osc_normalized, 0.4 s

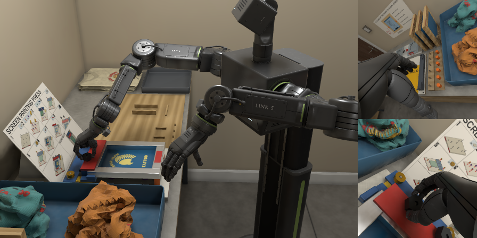R 631 -257 116, 0 1 -100, 94 -35 0, 27, tips 13 20 104, 20 59 105, 5 60 105, -8 33 53, -18 33 48. L 501 285 360, 0 0 -100, -100 0 0, 81, tips 13 10 103, 18 -89 104, 3 -90 105, -11 -90 102, -24 -88 86. Base. Camera 873 1029 962, -38 -79 -48, -89 45 -2

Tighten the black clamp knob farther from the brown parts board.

[0.000, 0.000, 0.000, -0.001, 0.003, -0.612, 0.69, -0.004, -0.051, 0.023, 0.000, 0.022, 0.005, -0.001, 0.024, 0.010, 0.001, 0.000, -0.014, 0.001, 0.000, -0.016, 0.000, 0.000, 0.000, 0.000, 0.000, 0.000, -1.00, 0.000, 0.000, 0.000, 0.000, 0.000, 0.000, 0.000, 0.000, 0.000, 0.000, 0.000, 0.000, 0.000, 0.000, 0.000, 0.000, 0.000, 0.000]
